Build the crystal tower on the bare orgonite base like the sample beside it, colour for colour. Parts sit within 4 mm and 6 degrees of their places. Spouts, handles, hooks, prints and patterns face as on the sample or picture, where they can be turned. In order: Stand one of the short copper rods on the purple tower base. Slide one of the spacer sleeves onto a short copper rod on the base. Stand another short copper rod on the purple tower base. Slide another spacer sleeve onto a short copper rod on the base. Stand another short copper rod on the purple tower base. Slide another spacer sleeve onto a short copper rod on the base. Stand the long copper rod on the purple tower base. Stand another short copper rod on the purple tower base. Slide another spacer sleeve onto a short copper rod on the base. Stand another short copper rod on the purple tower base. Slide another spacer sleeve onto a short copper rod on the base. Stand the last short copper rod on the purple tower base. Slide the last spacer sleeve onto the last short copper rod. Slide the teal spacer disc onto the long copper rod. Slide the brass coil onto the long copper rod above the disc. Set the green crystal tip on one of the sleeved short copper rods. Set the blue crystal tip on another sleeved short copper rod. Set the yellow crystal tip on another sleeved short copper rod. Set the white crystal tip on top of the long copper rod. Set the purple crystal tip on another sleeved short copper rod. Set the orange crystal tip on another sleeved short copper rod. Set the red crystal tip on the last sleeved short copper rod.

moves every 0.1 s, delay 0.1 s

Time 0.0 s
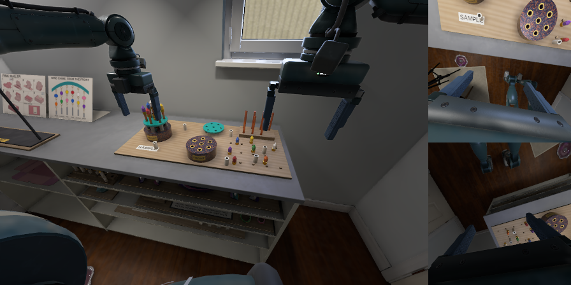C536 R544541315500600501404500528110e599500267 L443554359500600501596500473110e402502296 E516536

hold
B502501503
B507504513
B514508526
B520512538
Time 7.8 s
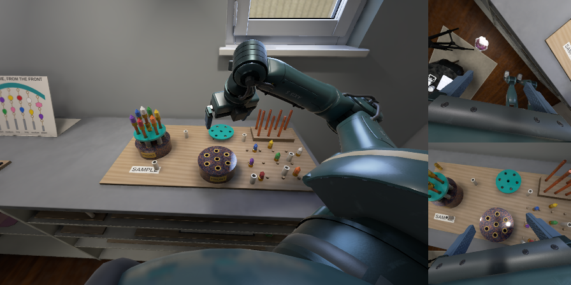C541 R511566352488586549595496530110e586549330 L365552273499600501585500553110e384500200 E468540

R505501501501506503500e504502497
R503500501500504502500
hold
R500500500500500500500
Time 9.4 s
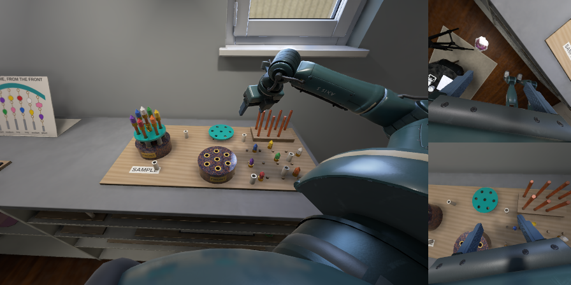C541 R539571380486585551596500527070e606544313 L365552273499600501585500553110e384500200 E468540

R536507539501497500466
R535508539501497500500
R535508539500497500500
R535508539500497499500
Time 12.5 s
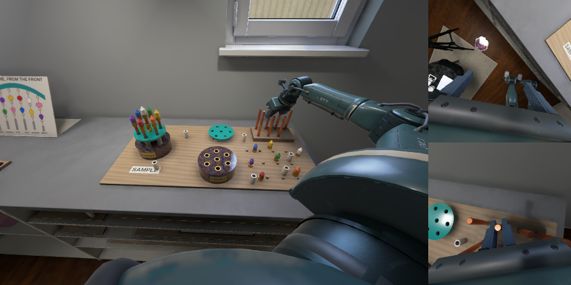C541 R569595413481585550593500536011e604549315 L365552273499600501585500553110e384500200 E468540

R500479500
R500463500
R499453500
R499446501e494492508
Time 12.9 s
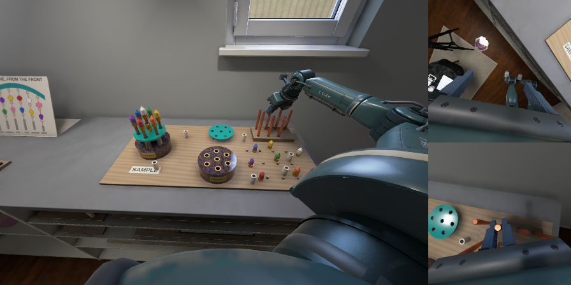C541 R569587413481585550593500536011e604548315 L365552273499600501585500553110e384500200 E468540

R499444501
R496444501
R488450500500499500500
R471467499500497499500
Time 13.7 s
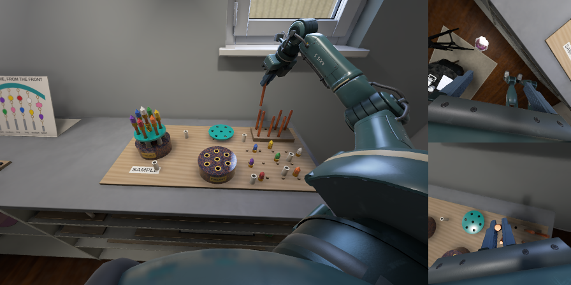C541 R553556411479585548591499541011e593545325 L365552273499600501585500553110e384500200 E468540

R459515463500494501500
R460515462499495500500
R461515462499495500500
R460515461499494500500
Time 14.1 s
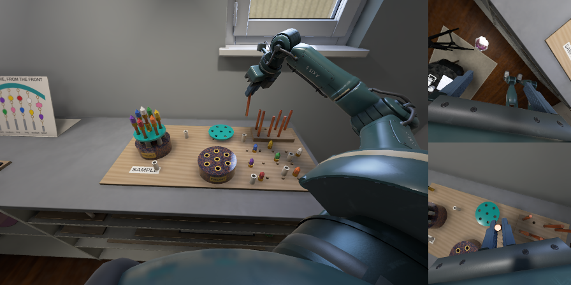C541 R535562396475585547588499548011e597547322 L365552273499600501585500553110e384500200 E468540

R461515462500494501500
R460515462500494501500
R461515463500495500500e491504507
R460515462499495500500
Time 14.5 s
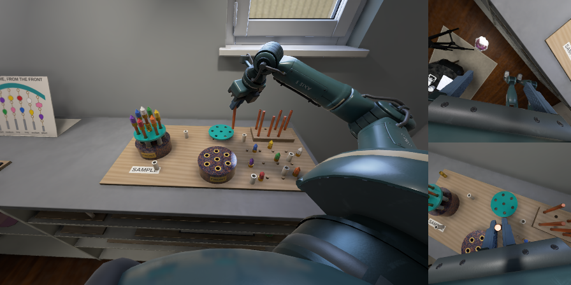C541 R516569379471585544583500556011e594550324 L365552273499600501585500553110e384500200 E468540

R461514463499495500500
R462514464500495500500
R465513466500495500500
R472510473500496500500
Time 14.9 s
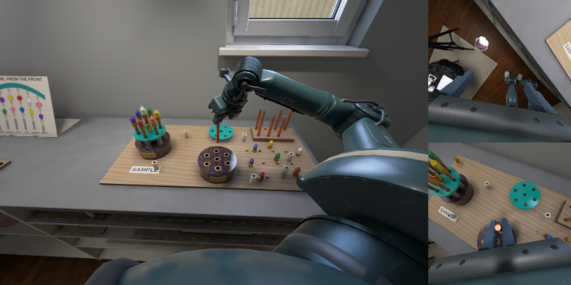C541 R502575365468585543580499560011e589553328 L365552273499600501585500553110e384500200 E468540

R480507481499497500500
R490503490
hold
hold
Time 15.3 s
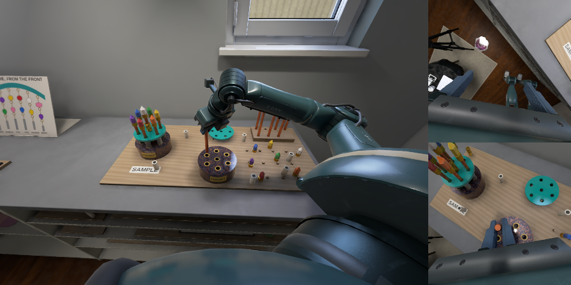C541 R493578357467585541577500564011e582556331 L365552273499600501585500553110e384500200 E468540

hold
hold
R500504500
R499509500
R499511499
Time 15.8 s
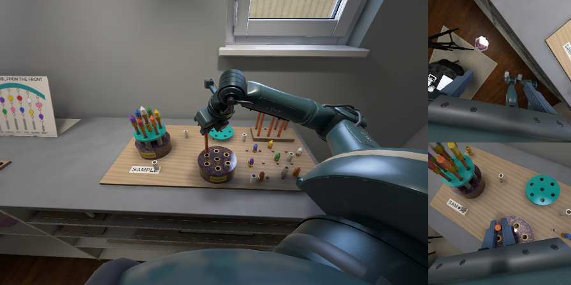C541 R493579357467585540577500564011e582556331 L365552273499600501585500553110e384500200 E468540

R499509500
R500510500
R501511499
R501515499
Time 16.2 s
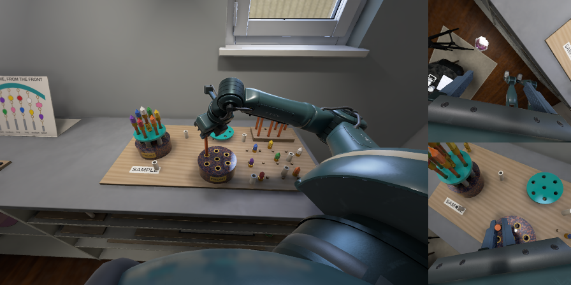C541 R493583357467585541577500564011e583557330 L365552273499600501585500553110e384500200 E468540

R500517499
R500519500
R500518500
R501513499
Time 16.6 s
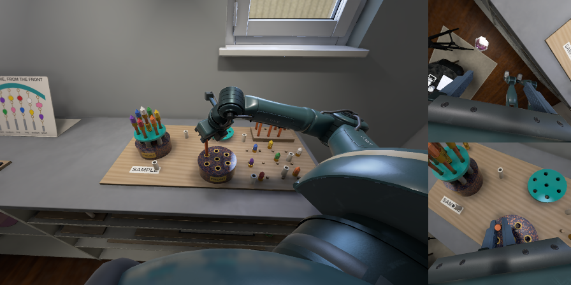C541 R493588357466585541577499564011e584559329 L365552273499600501585500553110e384500200 E468540

hold
hold
R500508500
R500510500499500500500
hold
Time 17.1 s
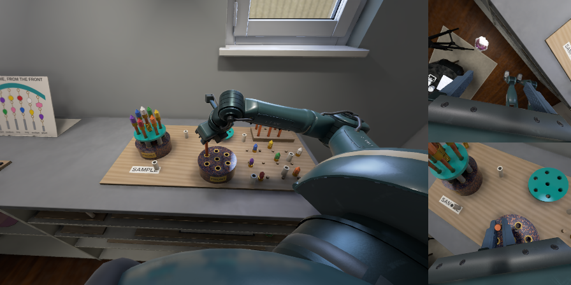C541 R493589357466584542577499564011e584559329 L365552273499600501585500553110e384500201 E468540

hold
R500506500
R500502500
R500500500
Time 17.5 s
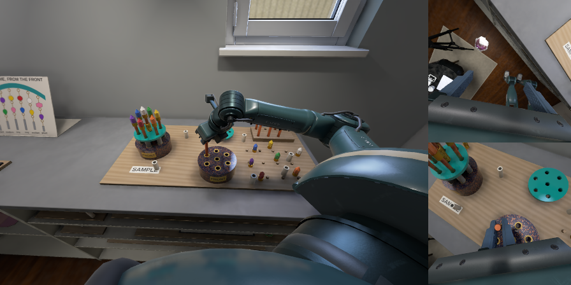C541 R493589357466584542577500564011e584559329 L365552273499600501585500553110e384500201 E468540

R500500500499500499520
hold
hold
hold
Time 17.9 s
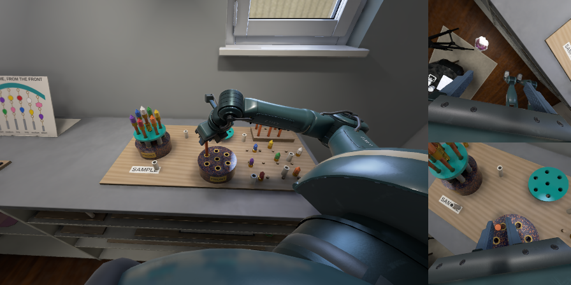C541 R493589357467585541577499564030e584559329 L365552273499600501585500553110e384500200 E468540

hold
hold
R500492500
R499483500
R495472499500499500500
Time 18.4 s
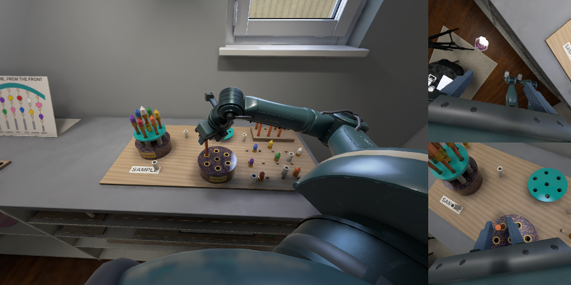C541 R493587357467585541577500564031e584559329 L365552273499600501585500553110e384500200 E468540

R488469499500497500500
R474486497500494500500e476498512
R461509495500492500500e468507512
R455524494500492500500e465514510
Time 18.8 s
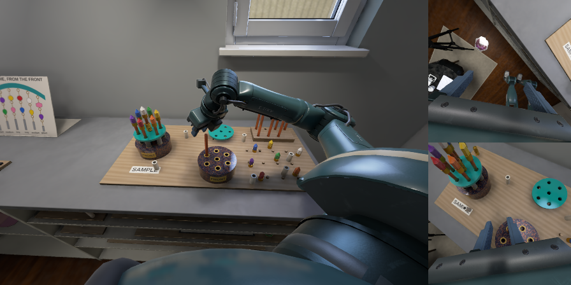C541 R483580355464585538572500569031e574558334 L365552273499600501585500553110e384500200 E468540

R455527494500491501500
R456526494500491501500
R456526494500491500500
R456527494500491500500
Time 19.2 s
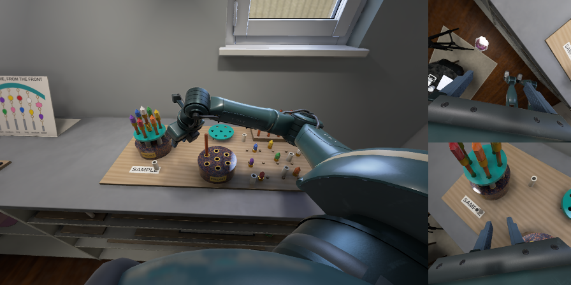C541 R464591353459585533563500578031e559564336 L365552273499600501585500553110e384500200 E468540

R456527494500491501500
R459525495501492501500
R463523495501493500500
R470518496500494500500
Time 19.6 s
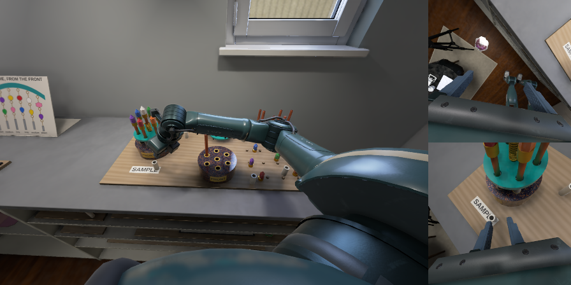C541 R447602351455585528553499585031e544569336 L365552273499600501585500553110e384500200 E468540

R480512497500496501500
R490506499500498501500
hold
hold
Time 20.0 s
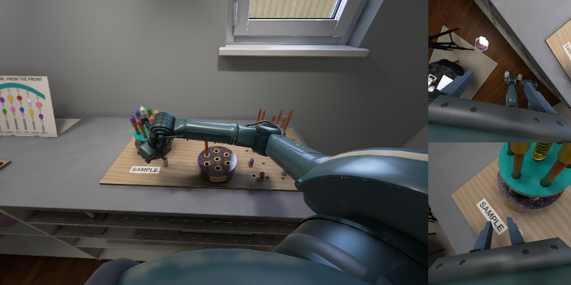C541 R441605350454585526549500587031e540571335 L365552273499600501585500553110e384500200 E468540

hold
hold
R507499503500501500500
R514500507500503500500
R522500512500505500500
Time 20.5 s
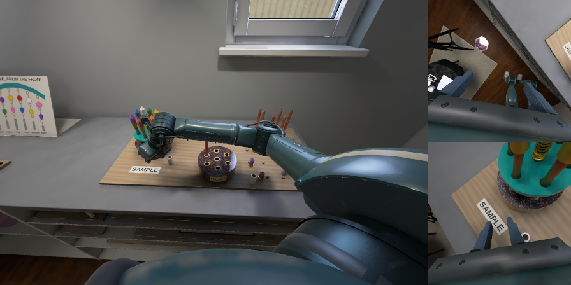C541 R443605351454585527550500586031e543571335 L365552273499600501585500553110e384500200 E468540

R527500514500506500500
R525500513500506500500
R519501509500504500500
R509501505500502500500
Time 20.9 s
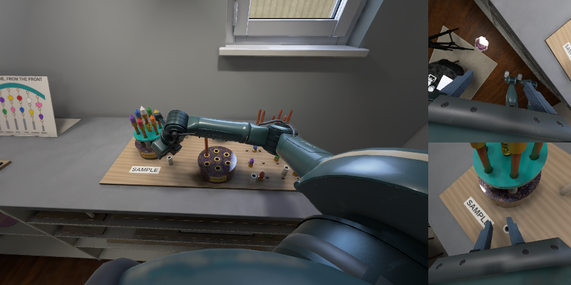C541 R452605356456585530557500582031e550571335 L365552273499600501585500553110e384500200 E468540

R503500502
hold
hold
R500505499
R500511499
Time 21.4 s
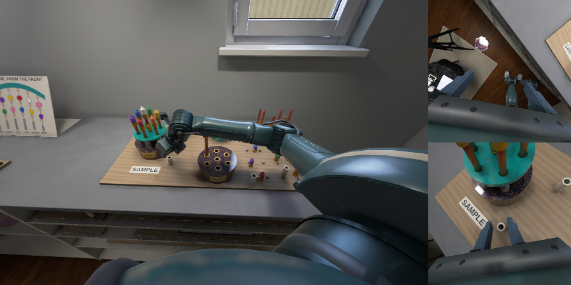C541 R454605357457585531558500581031e552571335 L365552273499600501585500553110e384500200 E468540

R499517499
R499518500
R500517500
R500513500
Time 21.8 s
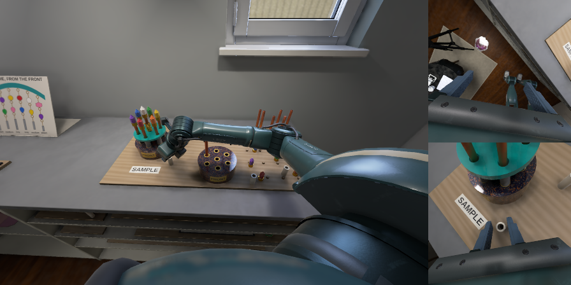C541 R454611357457585531558500581031e552573334 L365552273499600501585500553110e384500200 E468540

R500508500
hold
hold
R500499500500500500483
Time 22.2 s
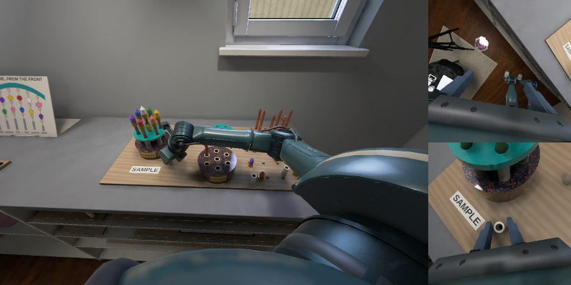C541 R454615357457585531558500581031e552575333 L365552273499600501585500553110e384500200 E468540

hold
hold
R500500500
hold
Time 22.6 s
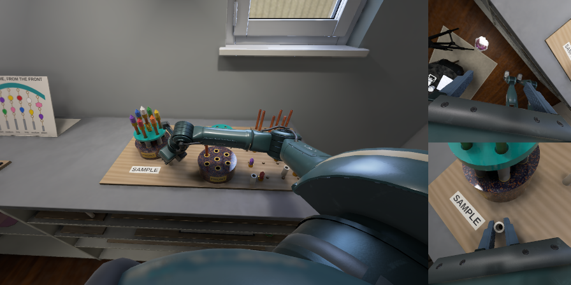C541 R454615357457585531558500581019e552575333 L365552273499600501585500553110e384500200 E468540

R500500500500500500493
R500500500500500500504
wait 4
R500492500
R501482500
R502469500
R505461500500501499500
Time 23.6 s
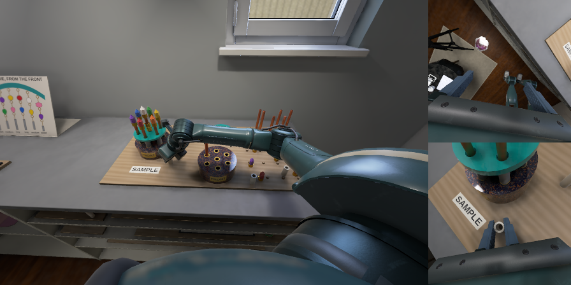C541 R454611357456584531558500581019e552573334 L365552273499600501585500553110e384500200 E468540

R510455499500502499500
R516454499500503500500e509477507
R524456498499504500500
R531461497499505500500
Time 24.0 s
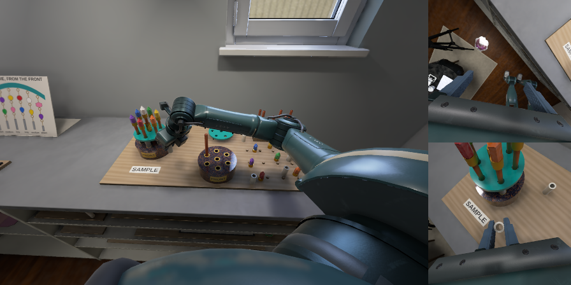C541 R460591356458585533561500579019e556563337 L365552273499600501585500553110e384500200 E468540

R537467496500507500500
R542472496500508499500
R544476496500508499500
R546479495500508500500
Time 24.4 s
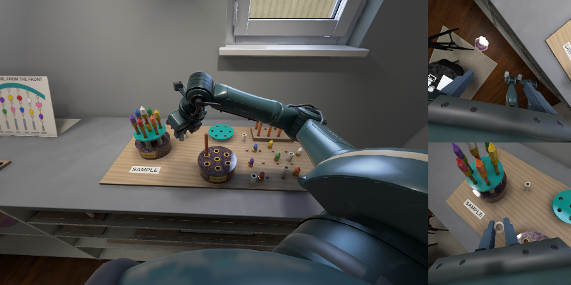C541 R473578355461585536567500574019e565558337 L365552273499600501585500553110e384500200 E468540

R545482495500508500500
R542486495499507499500
R529496497499505499500
R517505499
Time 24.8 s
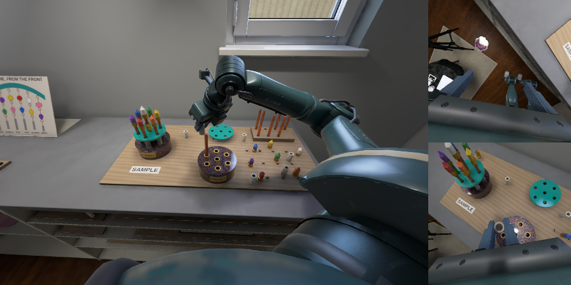C541 R492570352465585540575500566019e580553332 L365552273499600501585500553110e384500200 E468540

R507507500500501500500
hold
hold
hold
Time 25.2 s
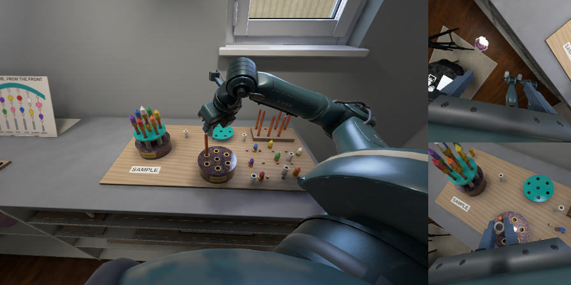C541 R497572352466585541577500564019e585553330 L365552273499600501585500553110e384500200 E468540

R495501505
R491503510
R491506511
R493508508
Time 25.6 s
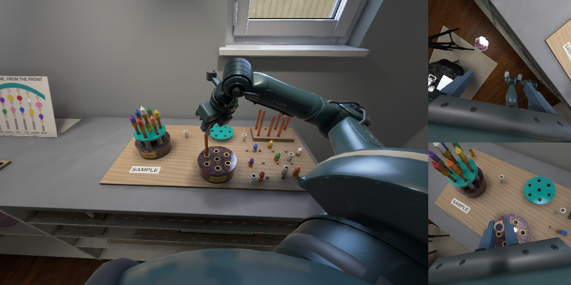C541 R494573355466585541577500564019e583554331 L365552273499600501585500553110e384500200 E468540

R497509504
R499508501
R500505500
hold
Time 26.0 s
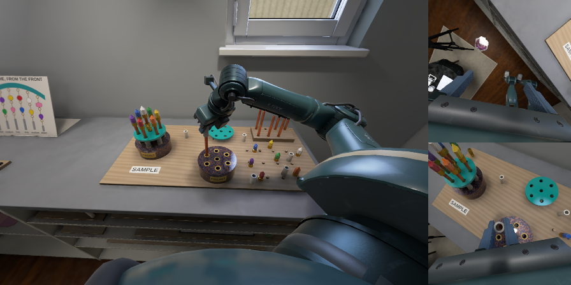C541 R493576356466585541577500564019e582555331 L365552273499600501585500553110e384500200 E468540

hold
hold
R500509500
R500520500
R500532500
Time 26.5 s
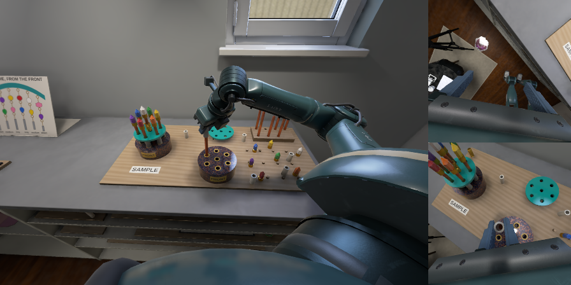C541 R493578356466585541577500564019e582556331 L365552273499600501585500553110e384500200 E468540

R500538500
R500541499
R500538499
R500528499
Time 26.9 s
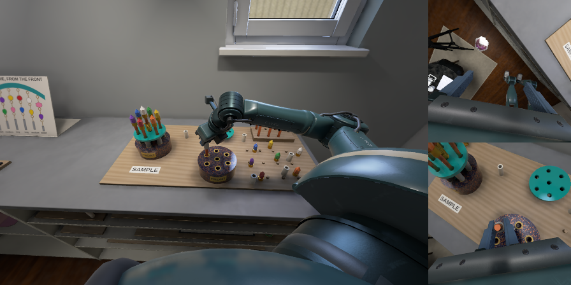C541 R493593356466585541577500564019e585561328 L365552273499600501585500553110e384500200 E468540

R500518499e503502498
R501509499
hold
hold
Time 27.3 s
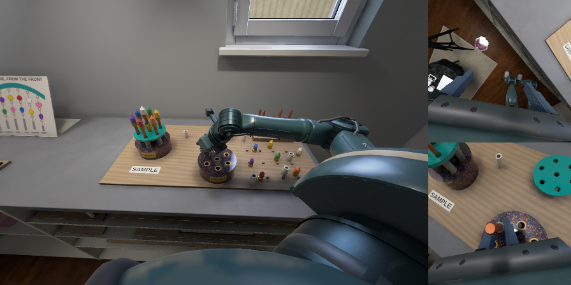C541 R493601356466584541577500564019e586562327 L365552273499600501585500553110e384500200 E468540

hold
R500501500
R501500501
hold
R501500501500500500513
hold
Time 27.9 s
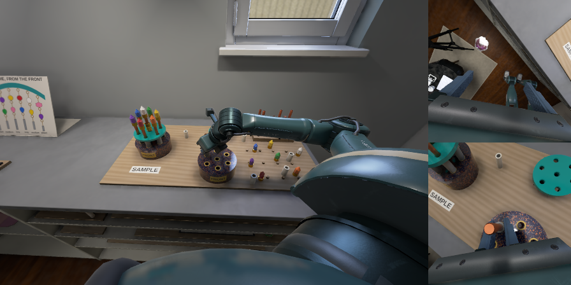C541 R493601357466585541577500564019e586562327 L365552273499600501585500553110e384500200 E468540

hold
hold
hold
hold
R499490500
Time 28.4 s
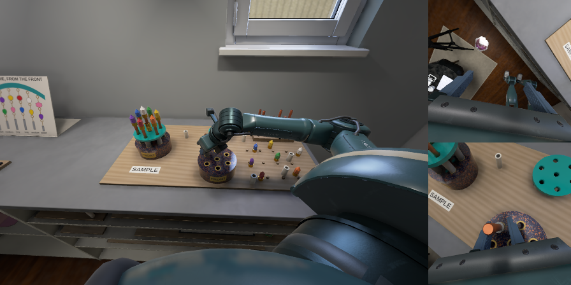C541 R493601357466585541577500564032e586562327 L365552273499600501585500553110e384500200 E468540

R499478500
R500464500
R500453500
R500446501
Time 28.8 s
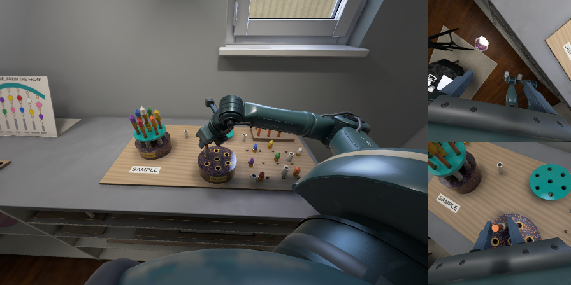C541 R493590357466585541577500564032e585560328 L365552273499600501585500553110e384500200 E468540

R503447504
R515461515500499500500
R528479526500496500500
R538495534500495500500
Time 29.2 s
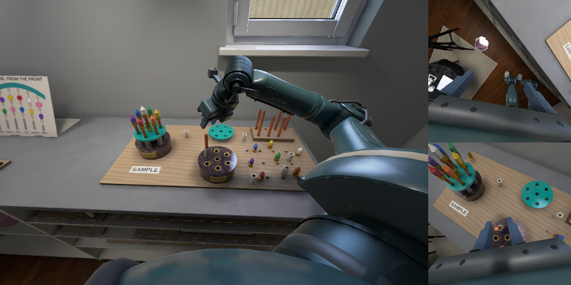C541 R497571360465585540576500565032e584553330 L365552273499600501585500553110e384500200 E468540

R541505537500495500500
R541508538500495500500
R541509537500495500500
R541509537500495500500
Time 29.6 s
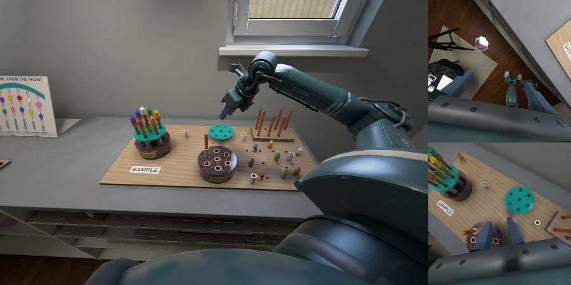C541 R514573376462585537570500571032e596550322 L365552273499600501585500553110e384500200 E468540

R542509537501495500500
R542509538501495500500
R542509537500495500500
R541509537500495499500e498499502
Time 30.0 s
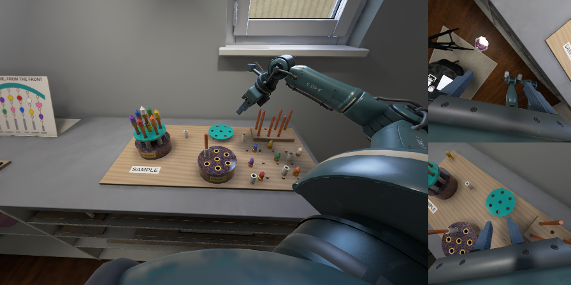C541 R532576391459585534565500576032e601548318 L365552273499600501585500553110e384500200 E468540

R540509536501495499500
R539508536501495499500
R538508534500495500500
R530506527500496500500
